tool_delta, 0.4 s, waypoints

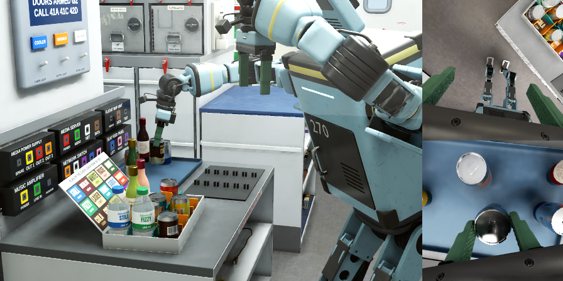R -197 516 2035, -26 97 -2, -8 1 100, 51. L 95 204 1310, 0 100 0, -33 0 94, 110. Base. Camera 639, 0 25 97, 100 0 0

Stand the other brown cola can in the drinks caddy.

R498349451503500484495 L500499500 B500500500
